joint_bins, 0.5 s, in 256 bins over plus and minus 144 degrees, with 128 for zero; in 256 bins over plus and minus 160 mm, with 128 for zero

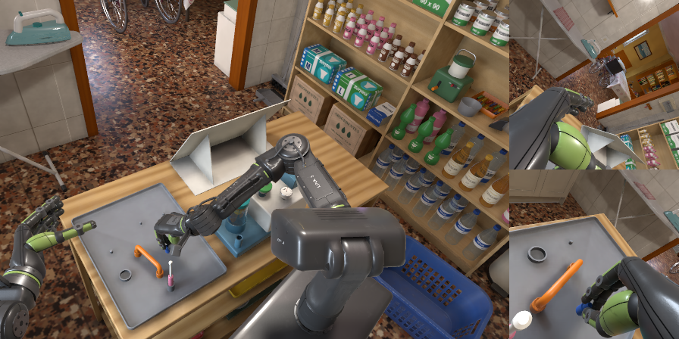R joints 91 32 -113 113 39 -61 88, 481 -64 81, 4 1 -100, 97 22 4, 0, tips 14 35 124, 24 51 126, 6 43 123, -10 42 56, -22 42 51. L joints 43 58 -16 117 93 -47 92, 483 163 432, 7 -100 0, -97 -7 25, 96, tips 15 12 123, 21 -106 124, 4 -106 125, -13 -107 122, -28 -104 102. Torso joints 475. Base. Camera -7 330 1060, 38 -60 -71, -75 -65 15

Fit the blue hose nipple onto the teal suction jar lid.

131 138 128 138 118 131 127 1 129 129 127 128 127 127 128 127 127 128 129 127 128 128 128 128 128 128 128 128 128 128 255 128 128 128 128 128 128 128 128 128 128 128 128 128 128 128 127 128 128 128
